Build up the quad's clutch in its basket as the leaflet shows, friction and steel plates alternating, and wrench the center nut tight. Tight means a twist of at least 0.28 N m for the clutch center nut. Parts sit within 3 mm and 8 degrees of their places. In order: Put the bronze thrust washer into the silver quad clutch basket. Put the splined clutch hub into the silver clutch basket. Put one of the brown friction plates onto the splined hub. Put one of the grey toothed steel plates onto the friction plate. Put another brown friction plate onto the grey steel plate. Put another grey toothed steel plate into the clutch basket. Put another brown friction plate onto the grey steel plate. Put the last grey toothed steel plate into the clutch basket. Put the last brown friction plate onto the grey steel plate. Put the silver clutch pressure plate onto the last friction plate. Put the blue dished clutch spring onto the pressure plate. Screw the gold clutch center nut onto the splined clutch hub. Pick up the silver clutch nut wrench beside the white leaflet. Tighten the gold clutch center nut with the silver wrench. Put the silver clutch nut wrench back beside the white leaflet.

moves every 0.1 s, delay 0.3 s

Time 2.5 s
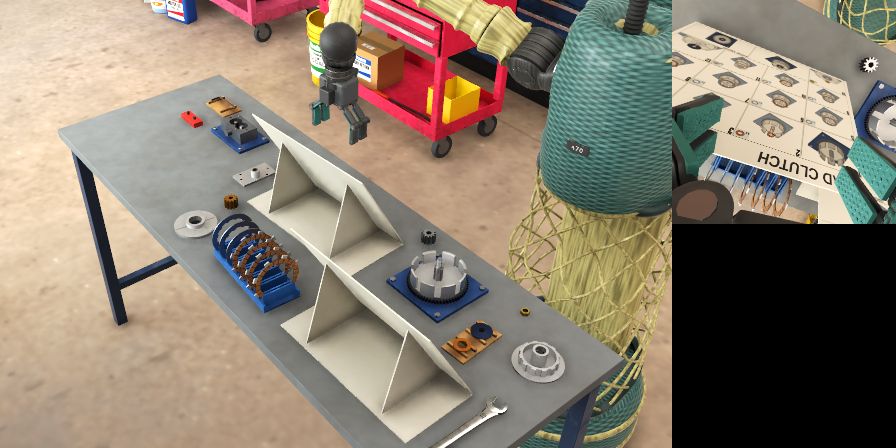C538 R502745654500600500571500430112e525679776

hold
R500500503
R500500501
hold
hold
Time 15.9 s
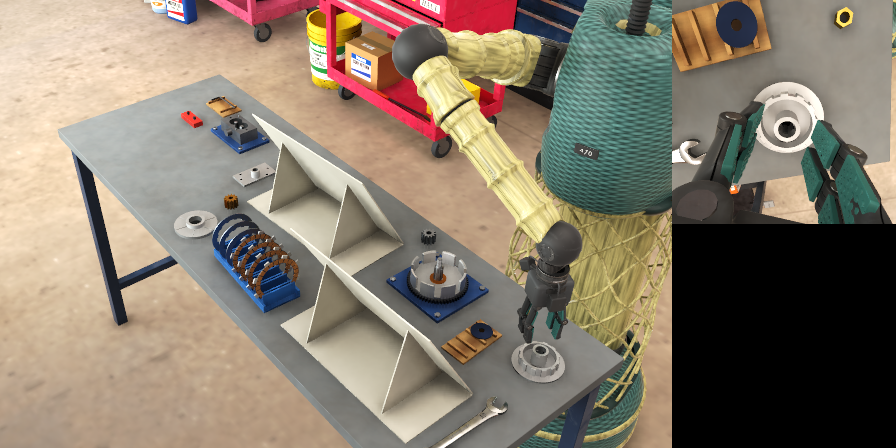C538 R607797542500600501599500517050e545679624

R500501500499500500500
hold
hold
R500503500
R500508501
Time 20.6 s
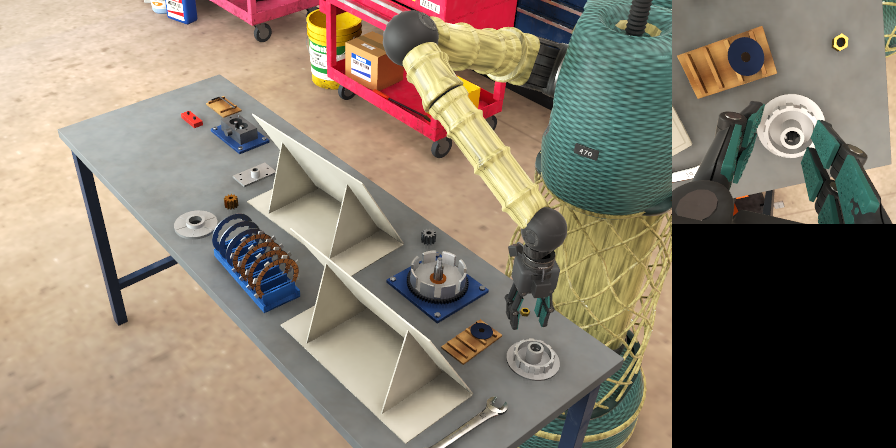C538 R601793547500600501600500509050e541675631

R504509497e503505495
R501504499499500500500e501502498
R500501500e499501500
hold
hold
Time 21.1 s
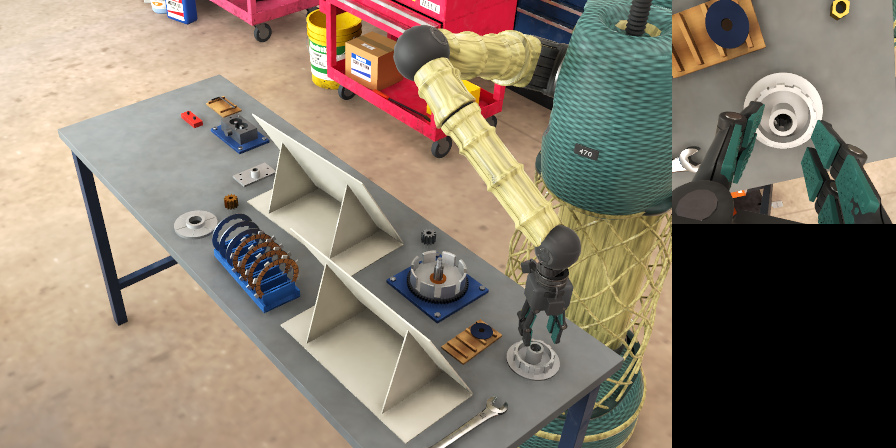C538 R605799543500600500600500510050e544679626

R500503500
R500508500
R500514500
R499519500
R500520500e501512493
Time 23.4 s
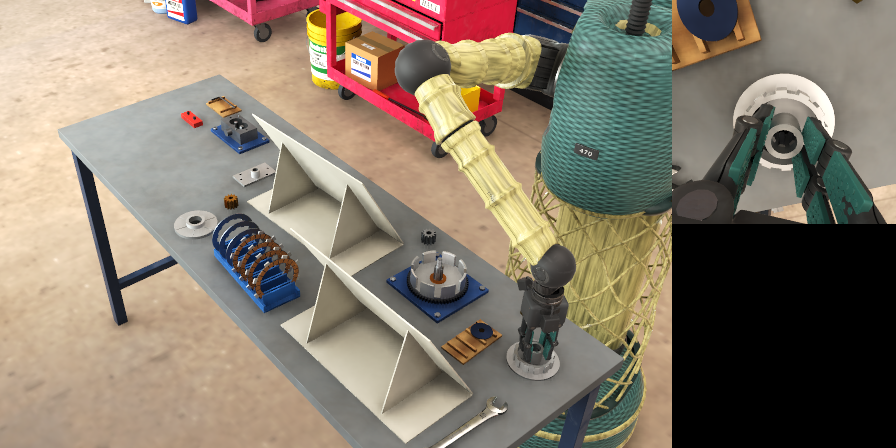C538 R605810543500600500600500510031e545684622

R478478524500501500500e482484528
R472475530e478481536
R468472535501502500500e476479544
R466471539501503500500e475479549
R465470541500503500500e476481553
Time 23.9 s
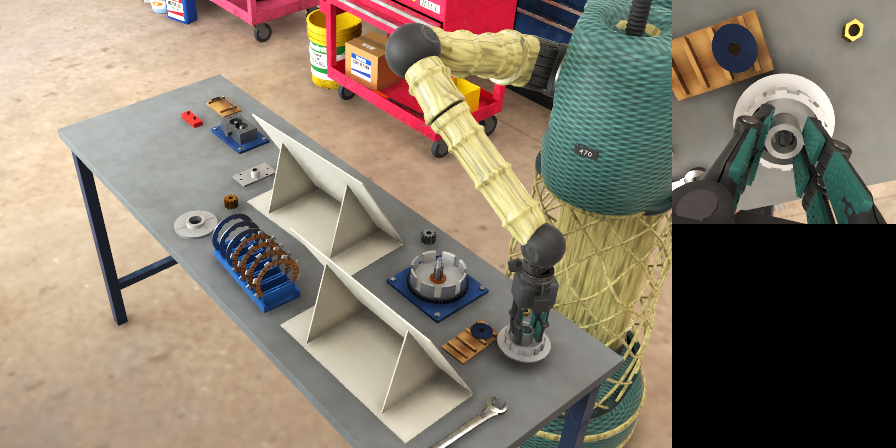C538 R597800551500600499600500509031e536676636

R466470542500502500500e477483557
R466472543501502500500e478487558
R466475544501502500500e480490559
R468479544e482493560
R472487543501501500500e485499554
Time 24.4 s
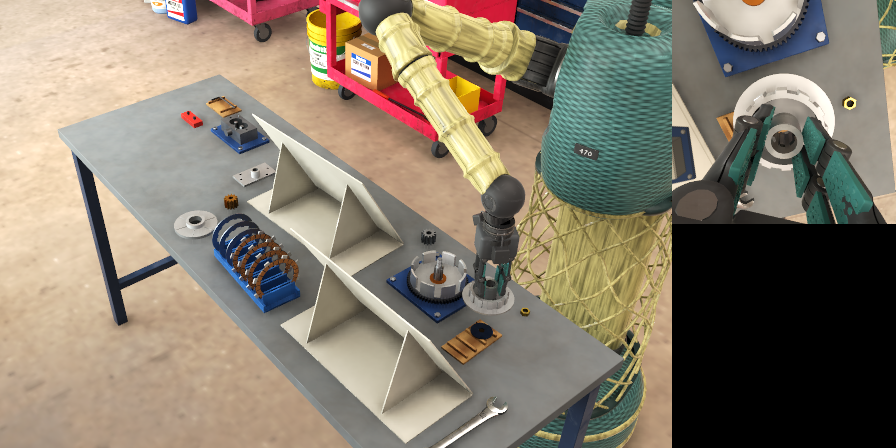C538 R580786571500600499600500505031e526667660

R475496539e487503547
R480505532e489506536
R485511525e491508525
R491515516
R495516508
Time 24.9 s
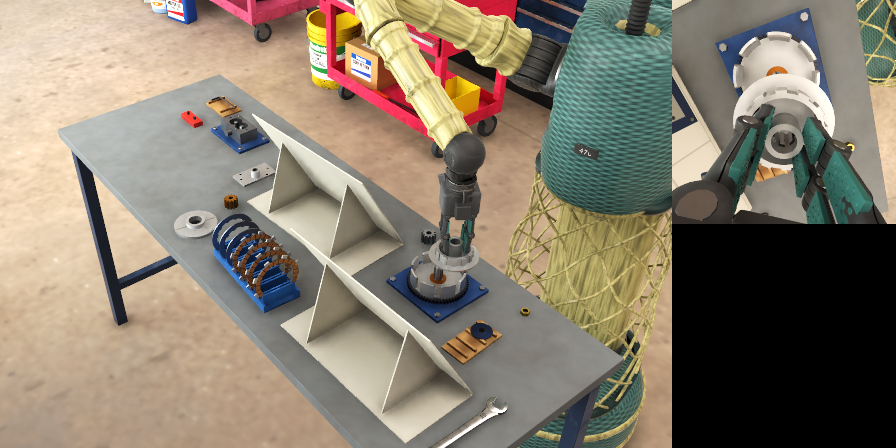C538 R564777595501600499600499503031e516665691

R498512503
R500507500
R501502500
hold
hold
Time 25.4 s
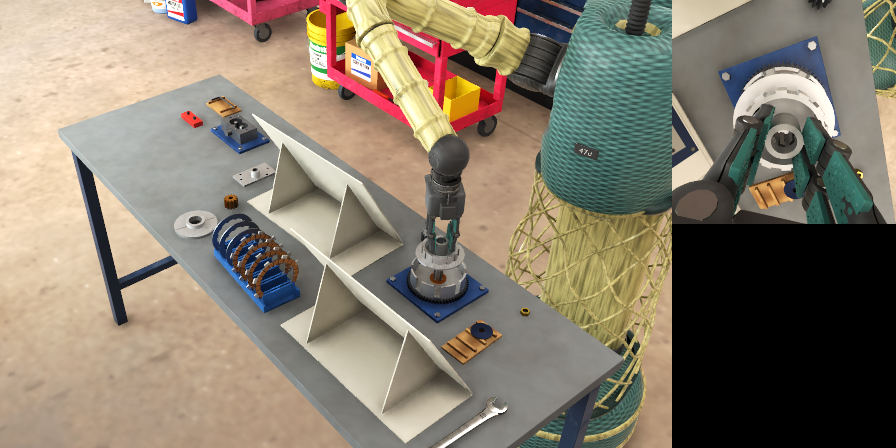C538 R559786603501600500600499503031e513669697

hold
R501502498
R501505498
R501509498
R501512499e498508494
R500512500
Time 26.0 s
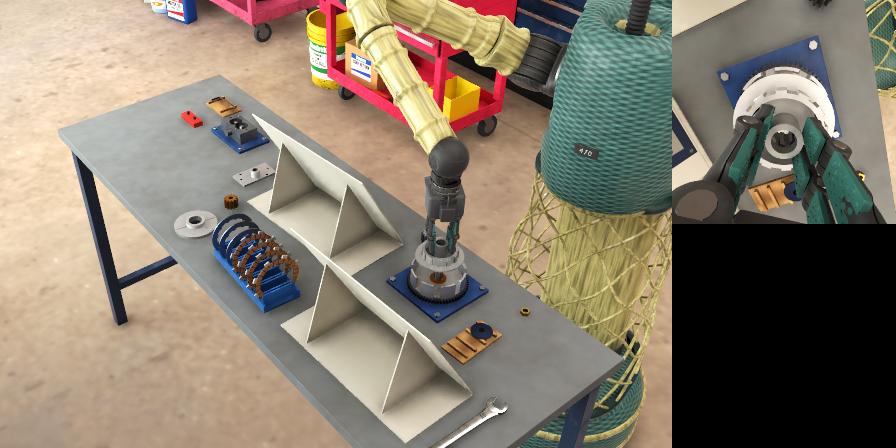C538 R559786603501600500600499503031e513669697

R500510501
R501508500
R501508500
R501509500
R501512500
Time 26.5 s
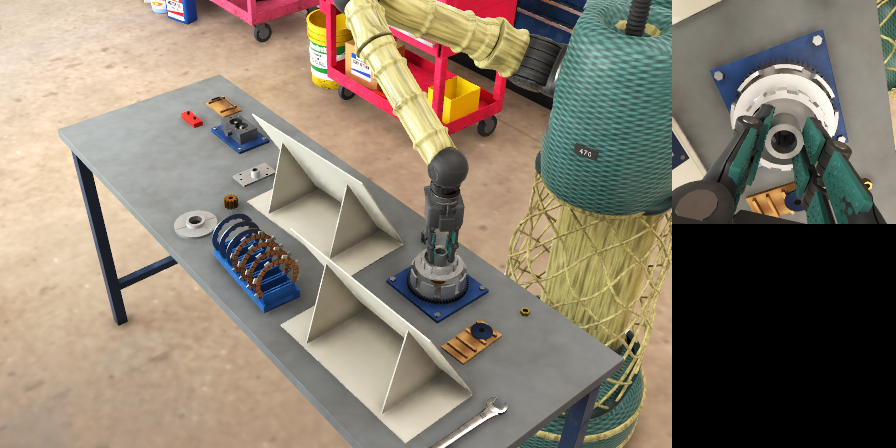C538 R559793602501600500600499503031e512672693

R500513500e498509493
R500513500
R501510500
R501506500500500500513
R501502500
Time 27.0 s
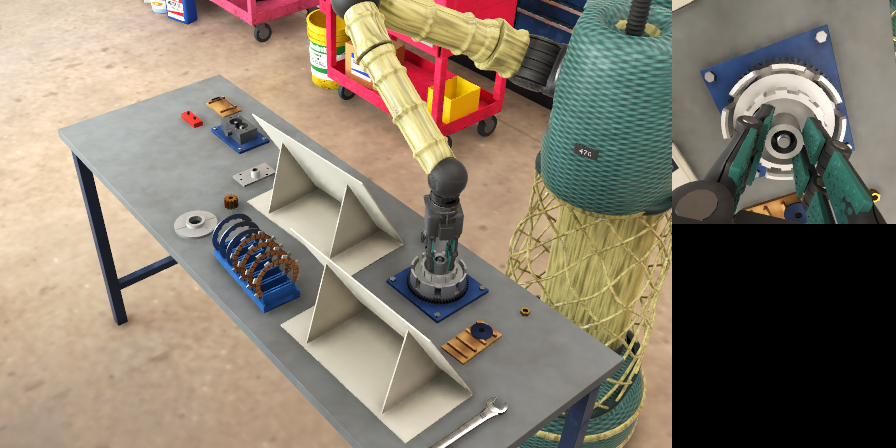C538 R559800602500600500600500503031e511676690

hold
R500500500
hold
hold
hold
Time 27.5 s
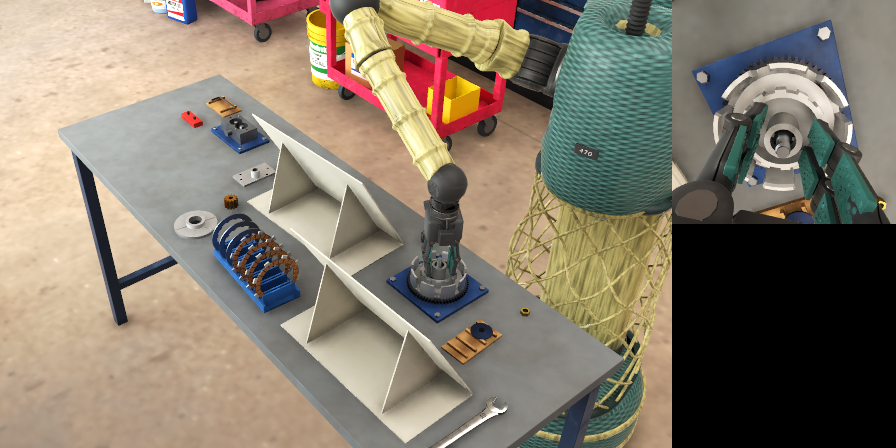C538 R560802602500600500600500503044e511676689

R500496500
R500491500
R501483500
R500476500e502491512
R495472498e501492515
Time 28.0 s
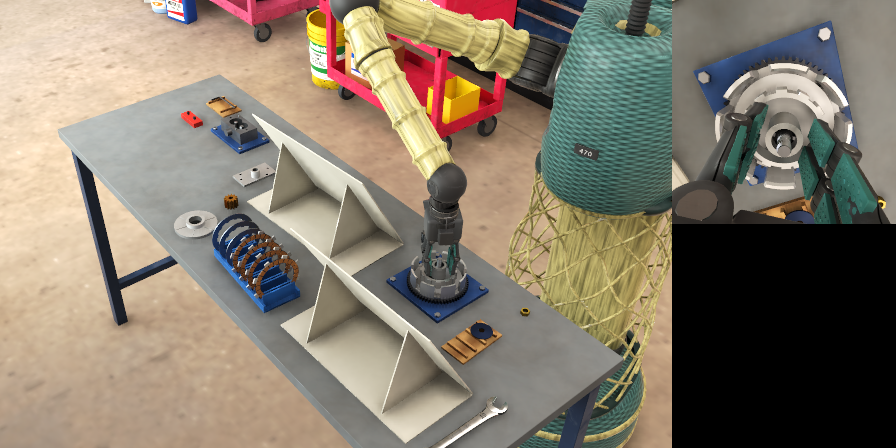C538 R559801602501600500600499503044e511675689

R488471495e501492515
R478470492e501493517
R469467490500500500474e501494520
R461465492e500496522
R455463494500501500500e500496523
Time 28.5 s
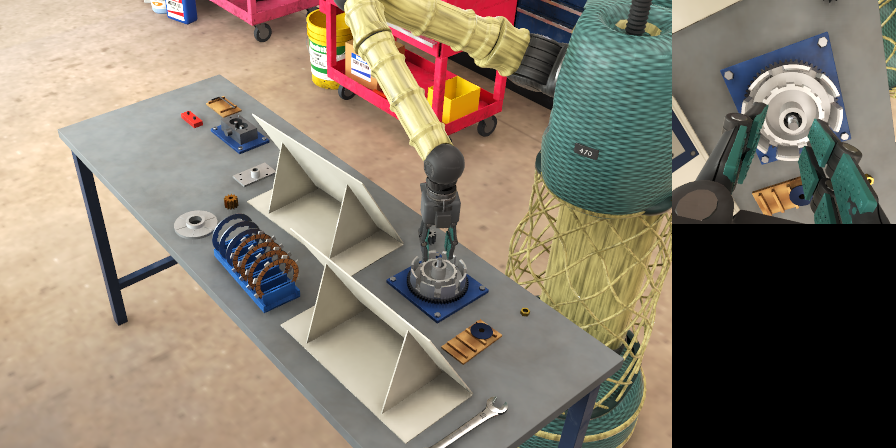C538 R554786601501600500600499503044e512670698

R451464496501505501500e500497521
R450466498501511501500e500498520
R449468501500520500500e501497520
R447469503500527501500e503494517
R446471506500530501500e504493514
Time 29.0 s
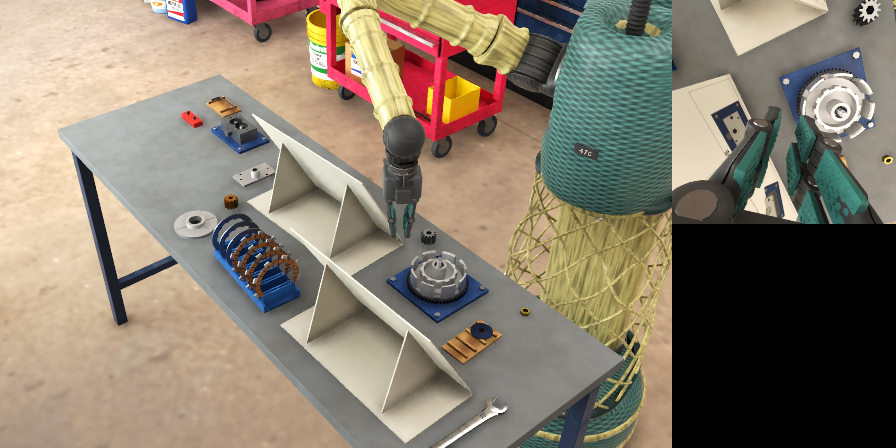C538 R531768598501600500600499497018e512669708

R446473507500531501500e504494512
R445475509501531501500e503495509
R445477509501531501500e503495505
R447481508501529501500e502496502
R451484506500524501500
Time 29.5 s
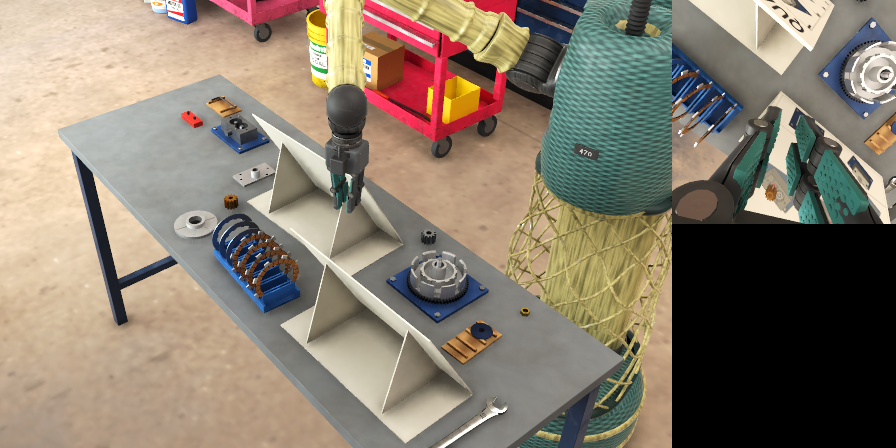C538 R499750602501600499582499443018e514666719

R456489502500516501500
R461494497500508501500
R469503491
R476513486e495509478
R483524481e494513475
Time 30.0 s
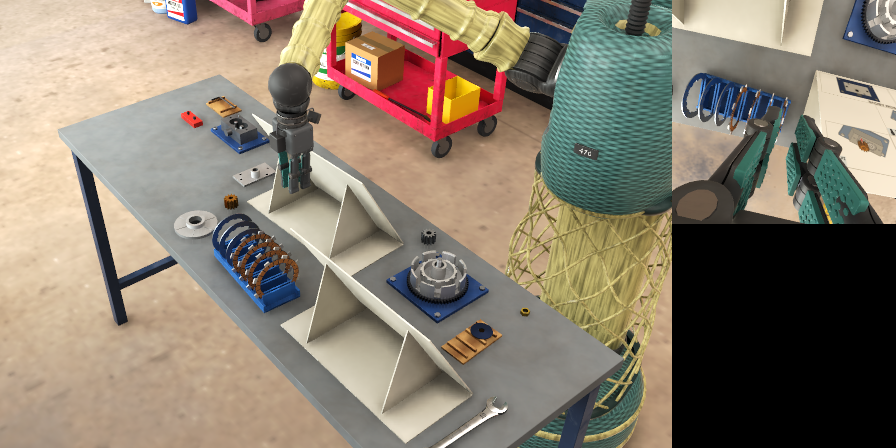C538 R472743605501600499555499416018e514666716

R489534480e494514475
R495542481500500501500e494516477
R498545485e493518480
R500543490e494516486
R501538494e495514490
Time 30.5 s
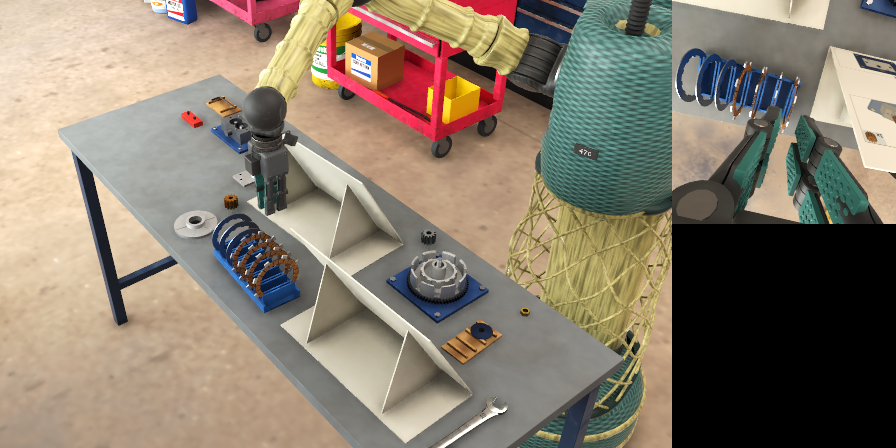C538 R463757596501600500554500416018e511673703

R502530496e496512494
R502523498e497509496
R502515499e498505498
R502509500e498504499
R501504500
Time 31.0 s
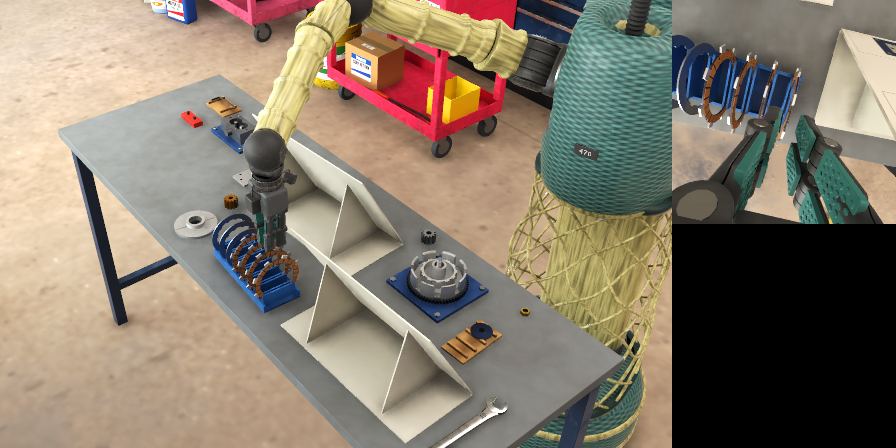C538 R462775593500600500555500416018e508679698

hold
hold
hold
R502502499
R502505499
R503510499
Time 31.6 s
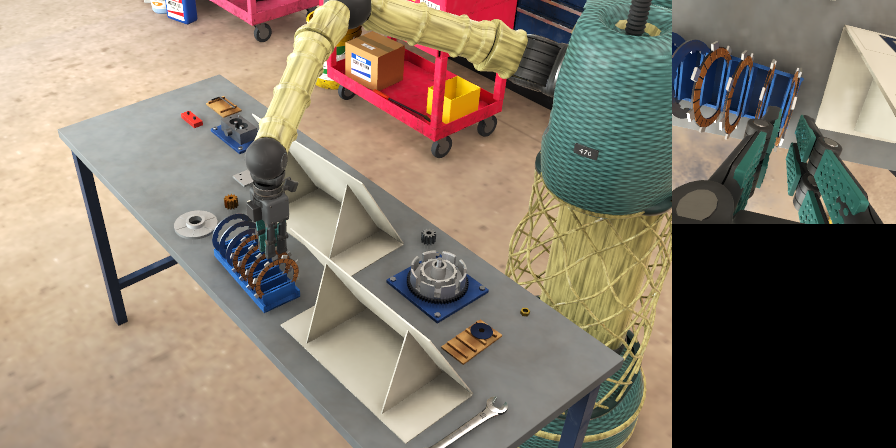C538 R463779593500600500555500416018e508681698

R503513499
R502514500
R501513500
R501509500
R501505500
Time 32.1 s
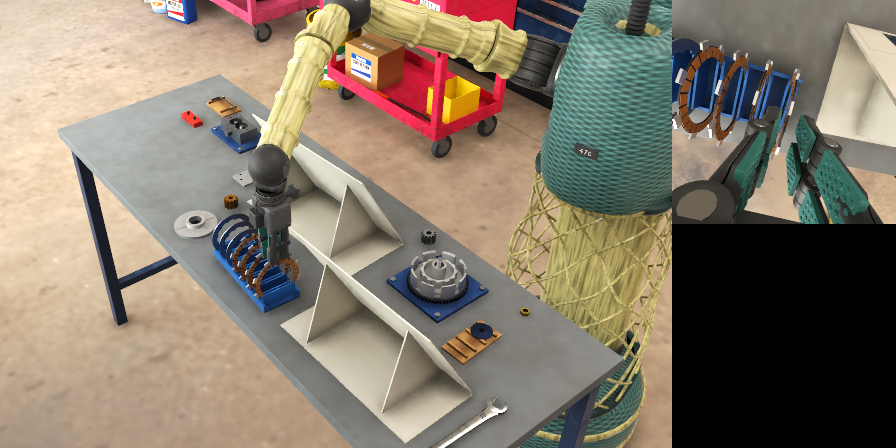C538 R464784593500600500555500416018e507682696

R501502500
hold
R500499500500500500482
hold
hold
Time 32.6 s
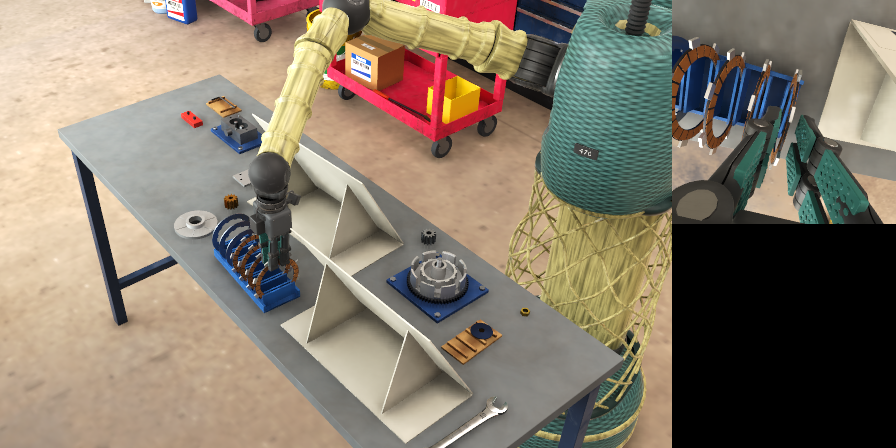C538 R464788593500600500555500416018e507684695

hold
hold
hold
R501495499
R501489499e500499503
R501480500
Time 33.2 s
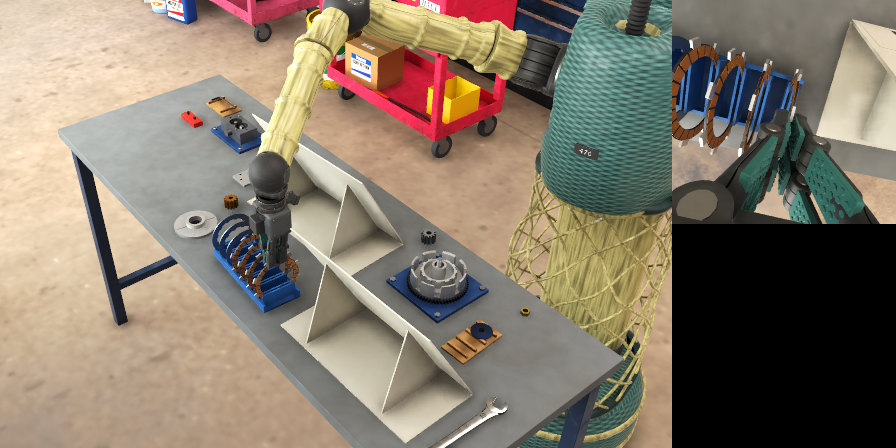C538 R464788593500600500555500416002e507684695

R501472501
R501462500
R501455499e506484506
R501454499e506485506
R502457500e506485505
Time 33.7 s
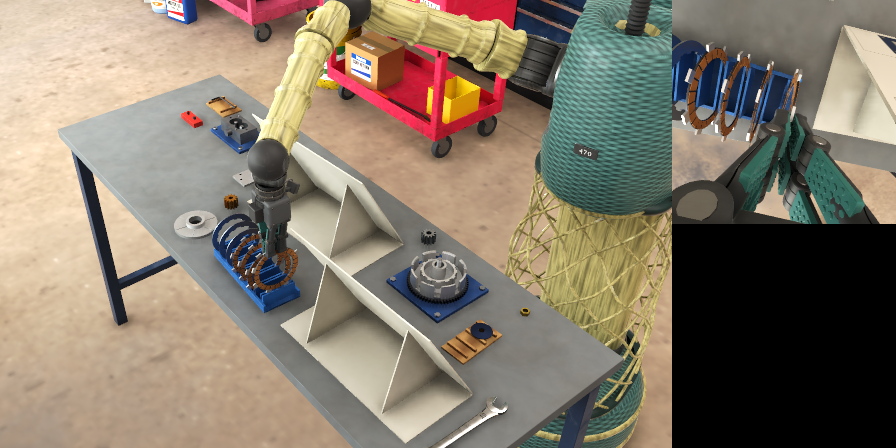C538 R464778593500600500555500416002e508681697

R505464501e506485505
R510472503501500500500e505487507
R521477506502501501500e506486510
R532480508503502502500
R545483508508503505500
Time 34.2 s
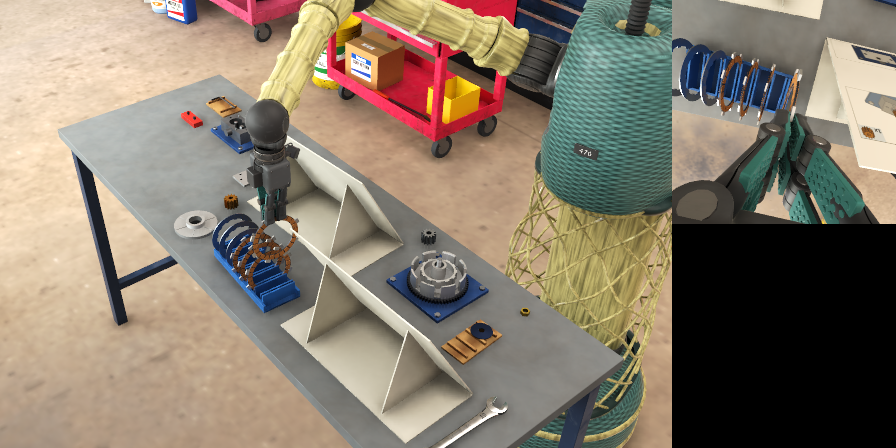C538 R465755593500600500555500416002e511672701

R555485506513504507500
R562491503518505510500e526464471
R565495500521506511500e530466457
R564501497522506511500e534469445
R564504495521506510500e537475438
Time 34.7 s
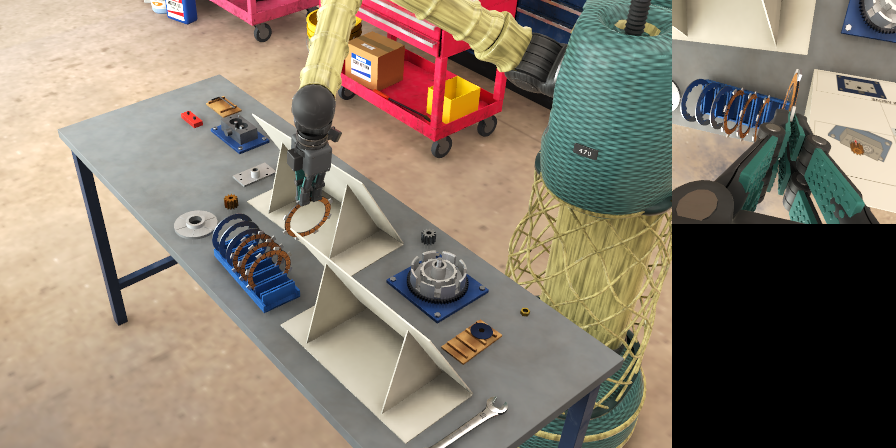C538 R491746597489598518548521415002e521655699

R564509493522506510500e539483432
R564512491522506509500e540492428
R563516489522506509500e540502426
R561521489522507509500e540511425
R558527490523507508500e539522425
